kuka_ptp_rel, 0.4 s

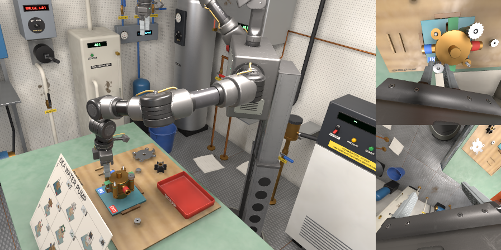R joints 142 8 -141 65 -84 62 126, 573 -241 543, 0 0 -100, 0 100 0, 110. L joints 89 41 -106 71 -74 5 146, 588 408 134, 0 -1 -100, -42 91 -1, 25. Torso joints 887. Base. Camera 236 1295 909, 4 -86 -51, -99 -9 7

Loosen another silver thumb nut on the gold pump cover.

R: PTP_REL {A1 -0.02, A2 -0.06, A3 -0.06, A4 -0.08, A5 -0.01, A6 0.06, A7 -0.05}
L: PTP_REL {A1 -0.33, A2 0.04, A3 0.72, A4 -0.14, A5 -0.39, A6 -0.36, A7 2.47}
L: GRIP(0.3)
